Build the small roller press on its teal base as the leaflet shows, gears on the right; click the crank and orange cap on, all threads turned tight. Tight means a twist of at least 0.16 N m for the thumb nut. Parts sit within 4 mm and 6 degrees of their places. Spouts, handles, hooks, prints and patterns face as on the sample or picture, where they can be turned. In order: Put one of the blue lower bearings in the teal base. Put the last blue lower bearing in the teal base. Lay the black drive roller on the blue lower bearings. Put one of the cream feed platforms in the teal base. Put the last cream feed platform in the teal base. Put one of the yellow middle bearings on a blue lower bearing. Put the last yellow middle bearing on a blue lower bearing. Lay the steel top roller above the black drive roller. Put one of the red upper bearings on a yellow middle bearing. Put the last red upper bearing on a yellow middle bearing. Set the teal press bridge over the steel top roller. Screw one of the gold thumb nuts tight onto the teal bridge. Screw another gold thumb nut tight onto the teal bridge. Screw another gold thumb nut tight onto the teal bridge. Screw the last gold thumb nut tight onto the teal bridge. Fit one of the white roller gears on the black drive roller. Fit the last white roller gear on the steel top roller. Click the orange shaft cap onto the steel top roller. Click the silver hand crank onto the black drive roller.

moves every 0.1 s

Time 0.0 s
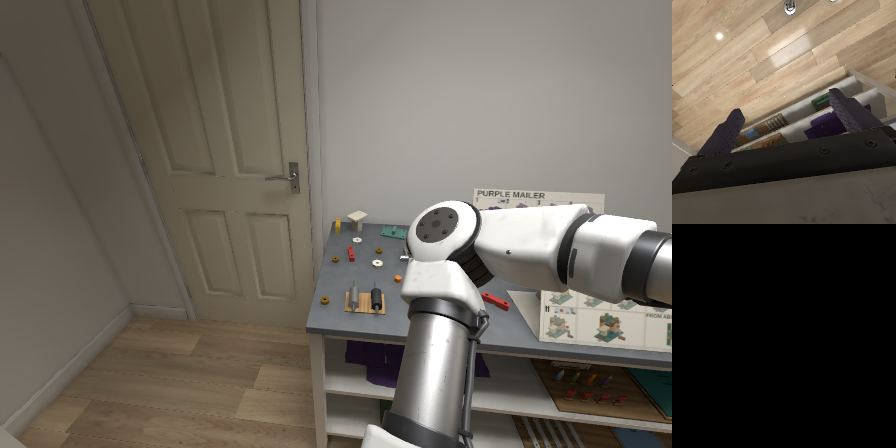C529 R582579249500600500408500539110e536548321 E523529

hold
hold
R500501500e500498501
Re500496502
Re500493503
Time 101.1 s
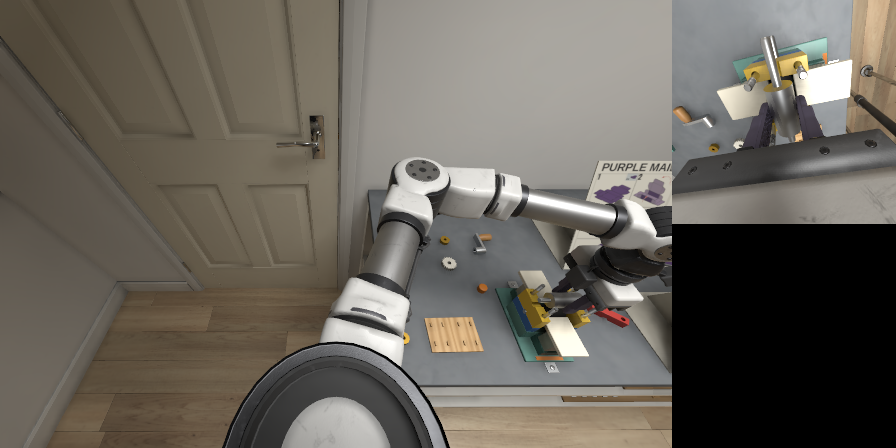C550 R620639311499600500500500400031e533578333 E500550

R500507500
R500503500
hold
hold
hold
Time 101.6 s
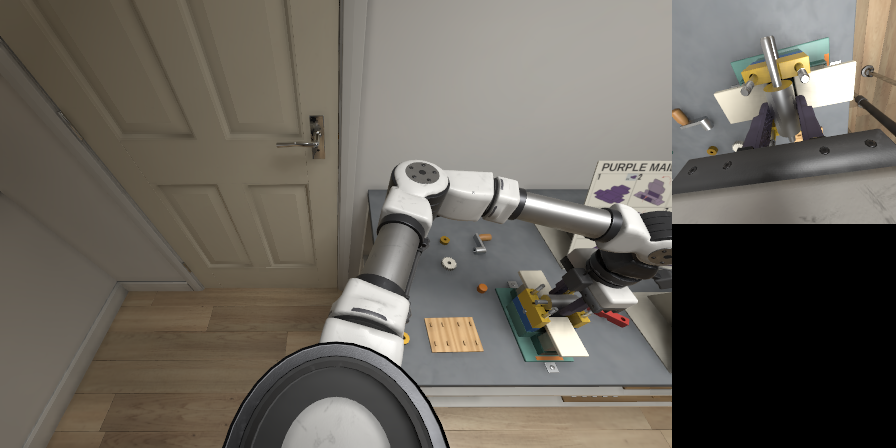C550 R620641311499600500500500400031e533579333 E500550

R500501500
R500504500
R500507500
R499506500
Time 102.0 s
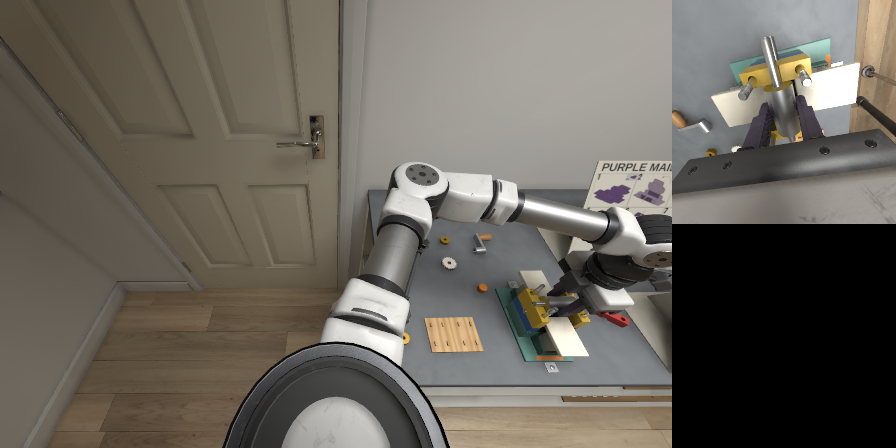C550 R620643311499600500500500400031e533580333 E500550

R499503500
hold
R500499500
hold
R500500500500500500513
hold
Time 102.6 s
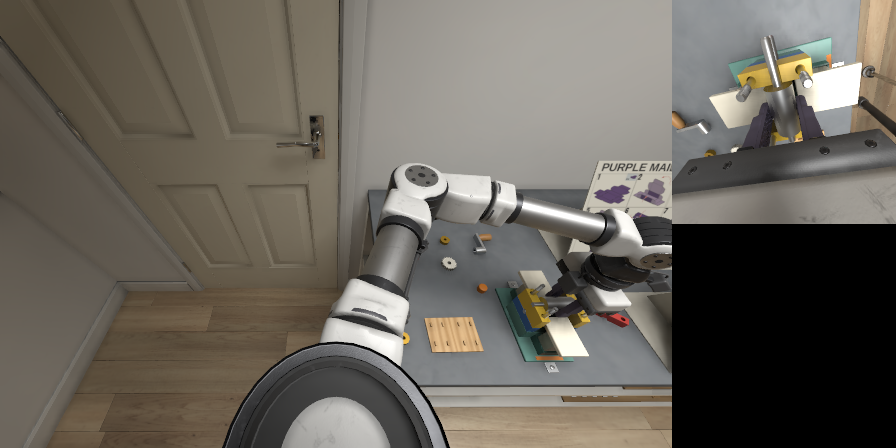C550 R620644311500600500500500400034e533581333 E500550

hold
hold
hold
hold
R500489500
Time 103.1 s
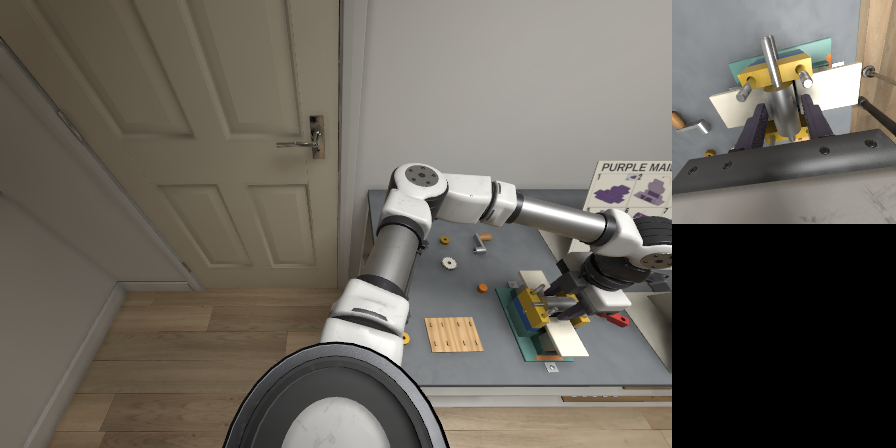C550 R620644311499600500500500400044e533581333 E500550

R499477500
R498464501e497486501
R495458504500500500540
R481469515500499500540
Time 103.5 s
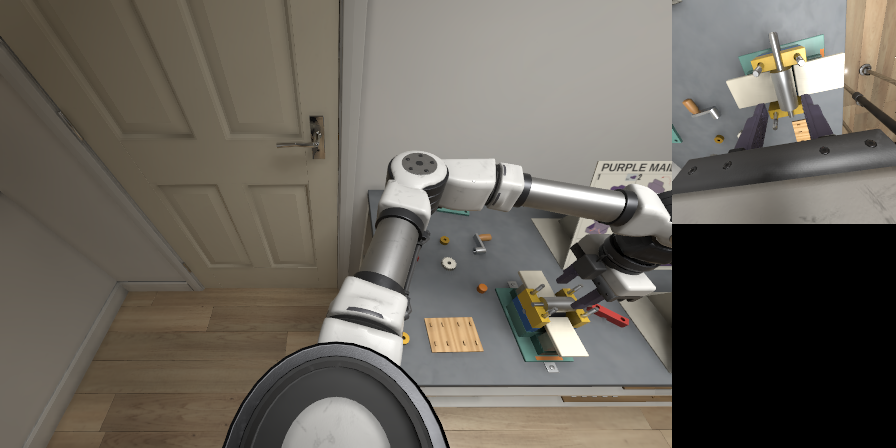C550 R618629313500600500500500400044e532575334 E500550

R467485527500498500540
R458498535500497500540
R456503536500497500540
R456507535500496500534
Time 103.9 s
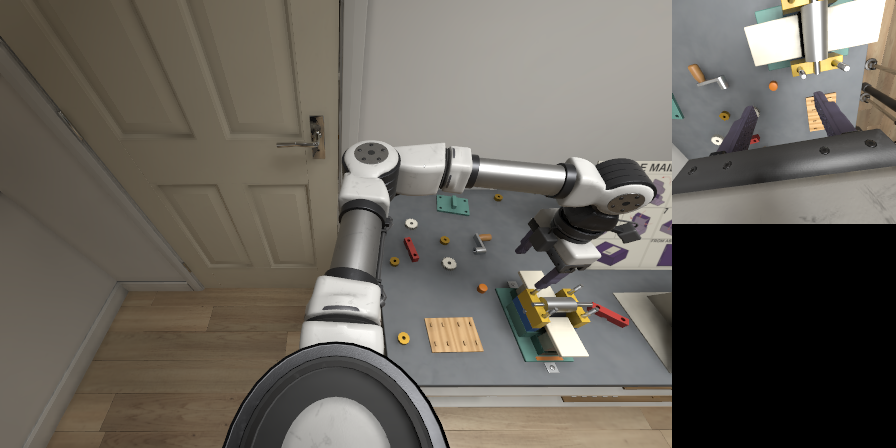C550 R601628327500600500505500400081e514573338 E500550

R457509535500497501500
R457512535500497501500
R458515535500497500500
R459518534500497500500
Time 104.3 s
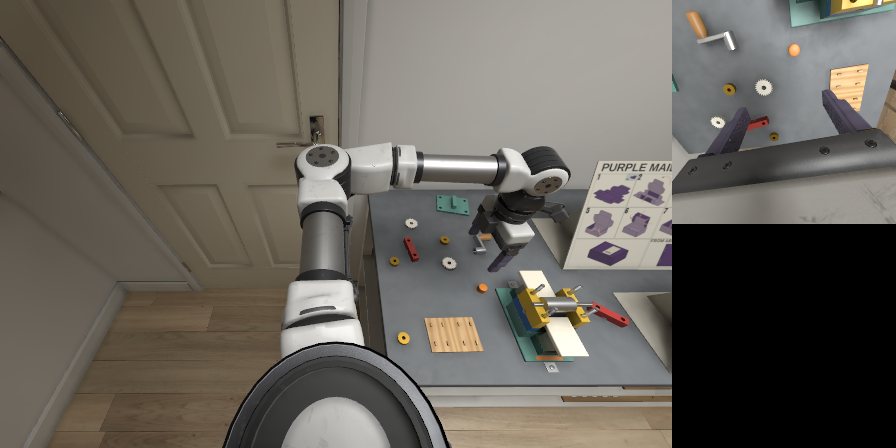C550 R585632340500600500509500400094e495576339 E500550

R459519534500496500500
R459522533500496500500e463513494
R460523532501497500500e467516493
R462523531501497501500e472511493
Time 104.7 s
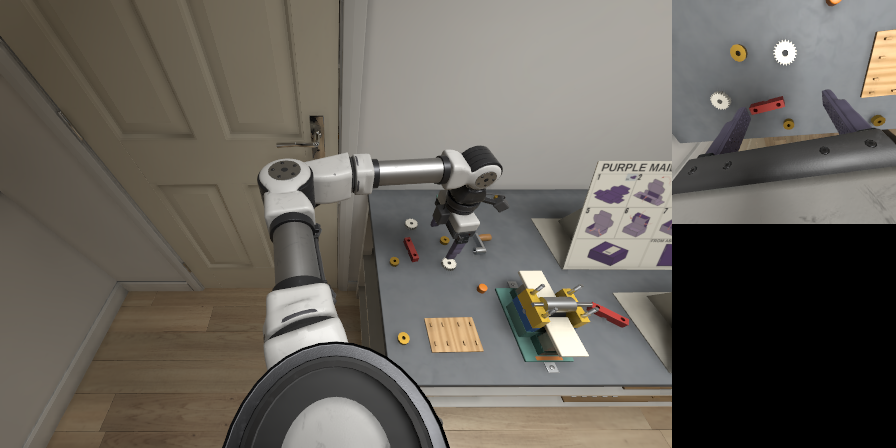C550 R566642355500600500514500401094e479581337 E500550

R465521529500497500500e476508493
R472516523500498500500e482508494
R480512516
R490507508
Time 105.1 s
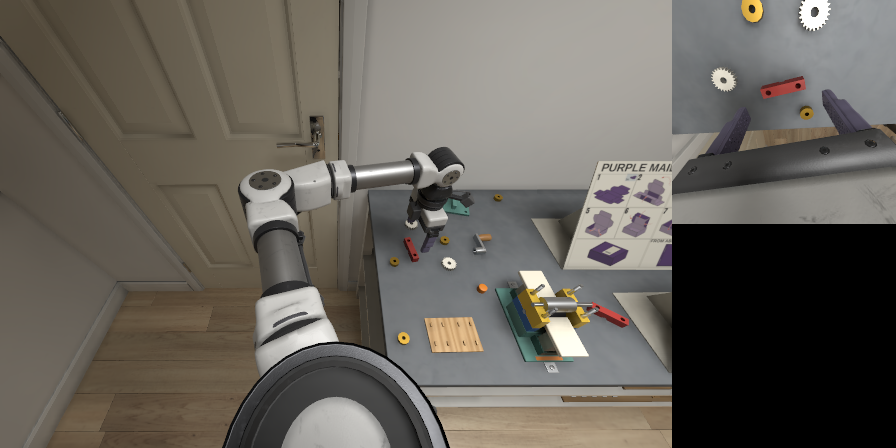C550 R555649364500600500516500401094e471585334 E500550

R497502503500499500500
hold
hold
R500508500
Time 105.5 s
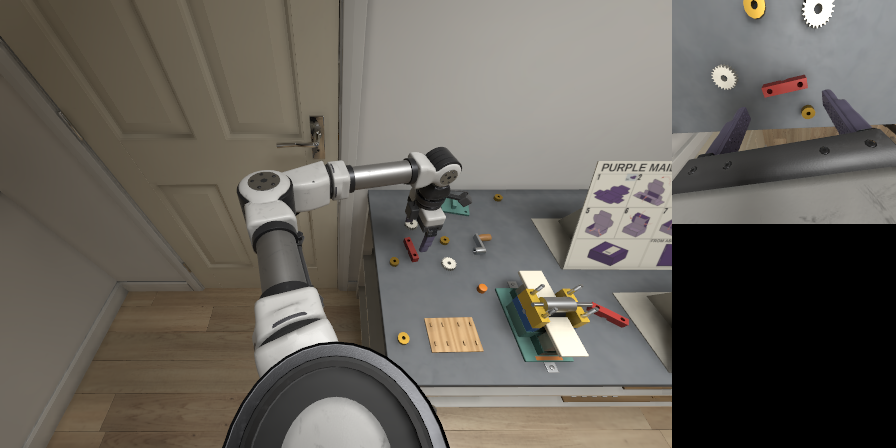C550 R555649364500600500517500401094e470585334 E500550

R500518500
R500524499
R500525499501499500500
R500524500
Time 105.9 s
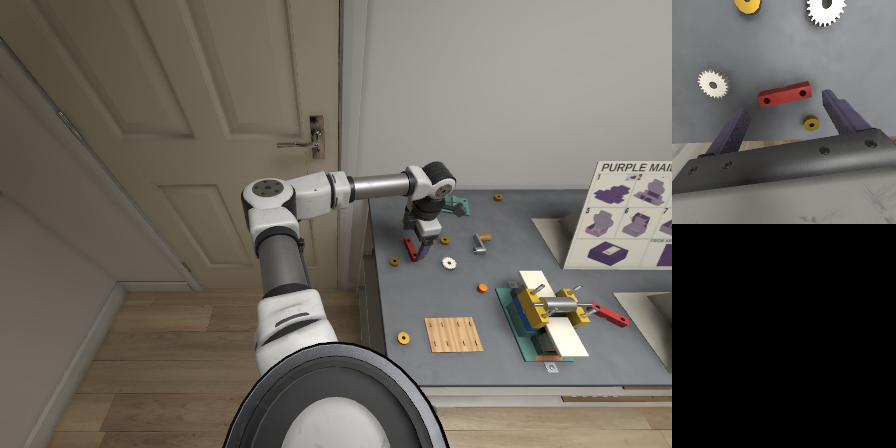C550 R555658364500600500518500402094e470589334 E500550

R500523500
R500521500
R500518500
R500510500
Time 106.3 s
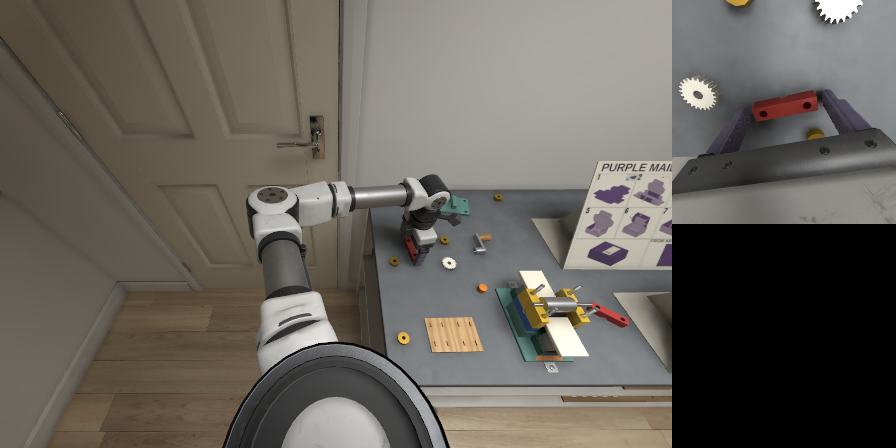C550 R555667364500600501518501402094e471593333 E500550

hold
R500500500
hold
R500500500500500500460
R500500500500500500460
R500500500500500500460
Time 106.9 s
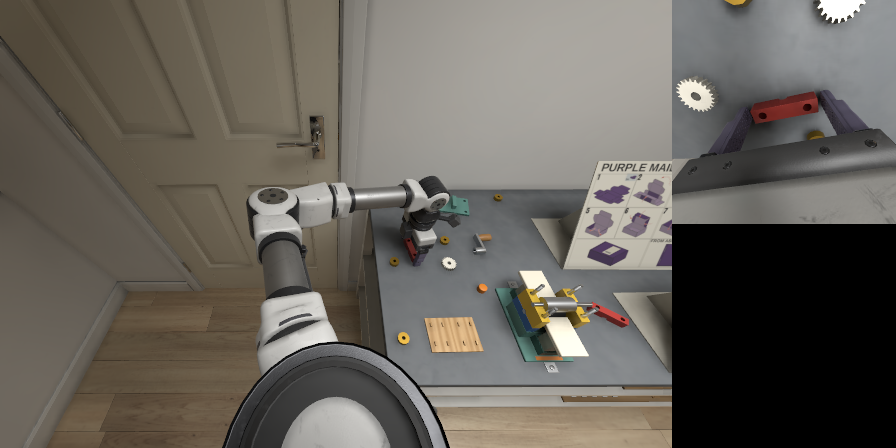C550 R555668364500600501518501402083e471594333 E500550

R500500500500500500460
R500500500500500500460
R500500500500500500490
R500500500500500500490
R500500500499500500490
hold
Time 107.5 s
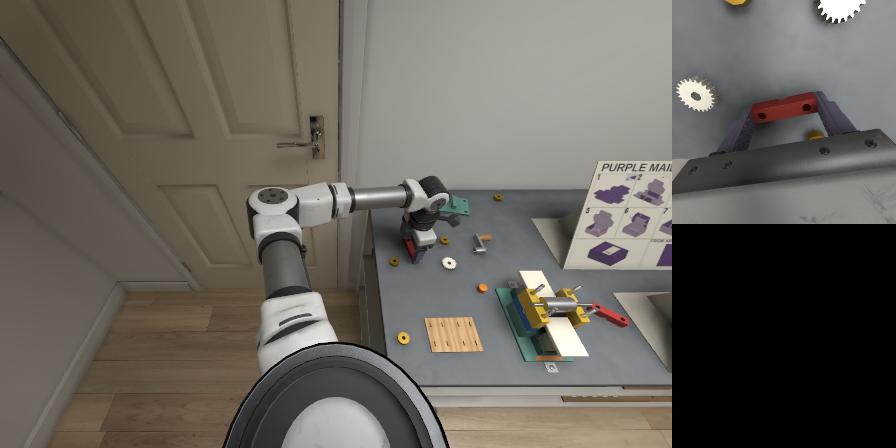C550 R555668364500600501518500402075e471594333 E500550

hold
hold
hold
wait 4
R500488500
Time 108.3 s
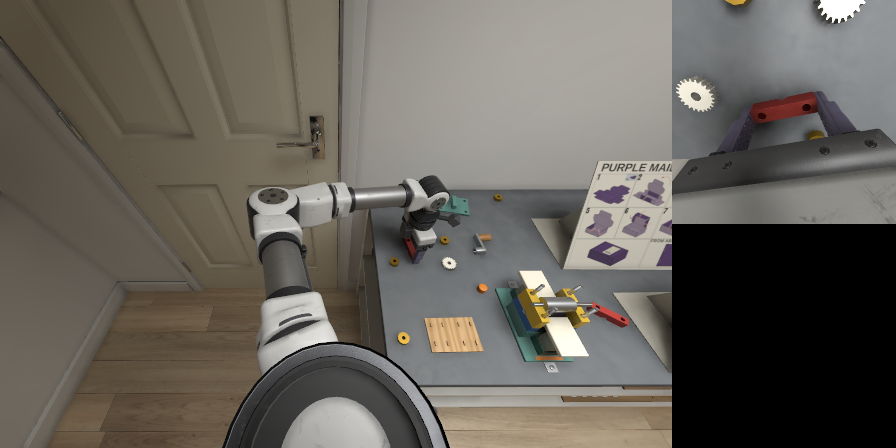C550 R555668364500600500518500402075e471594333 E500550

R501475499
R504464497
R510459492500501500500
R522459484500502500500
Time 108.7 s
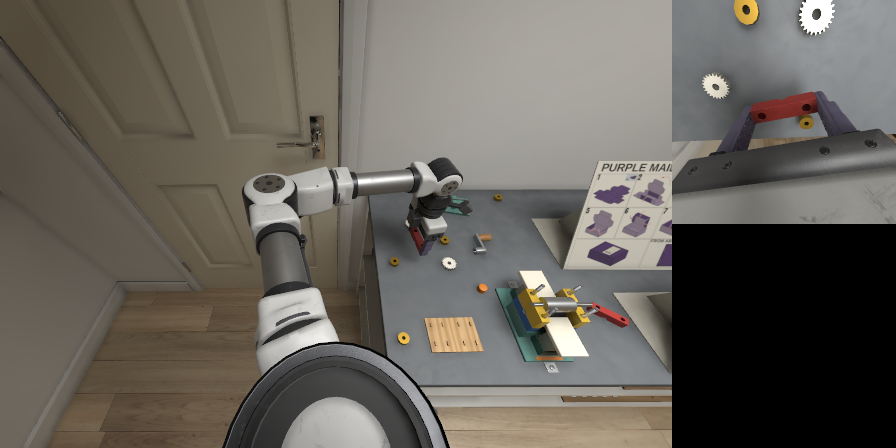C550 R558652362500600501517501401075e471587334 E500550

R532461477500503501500
R538464472500503501500
R541466470500503500500e533488508
R542468469500503499500
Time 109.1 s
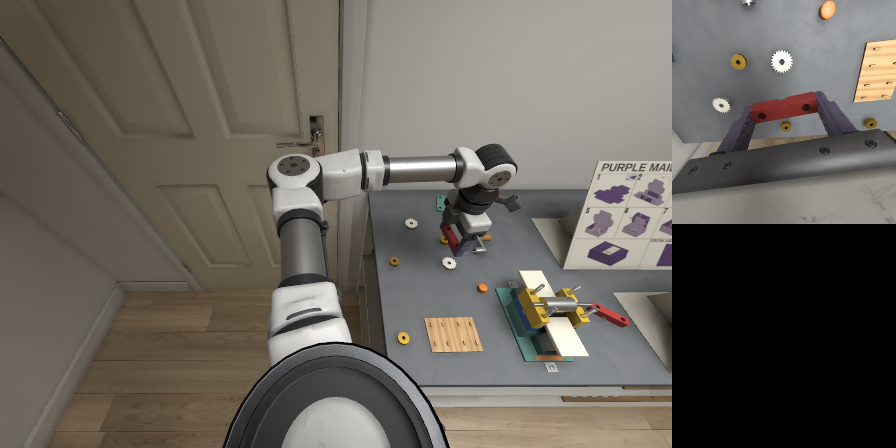C550 R574637350500600501513501401075e483579338 E500550

R542471469500504500500
R544474468500504500500
R546478466500503500500
R547484465500503500500
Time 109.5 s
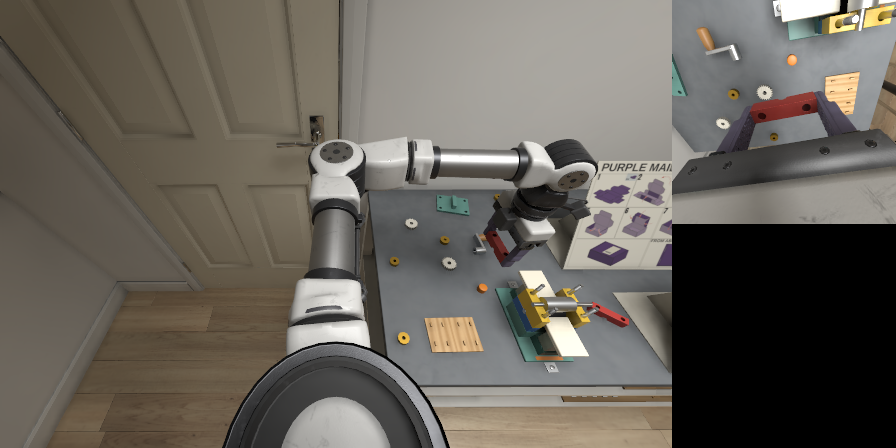C550 R593627336499600501508501400075e501574339 E500550

R547490465500503500500
R548496465499503499500
R548500465500503499500
R547504465500504499500
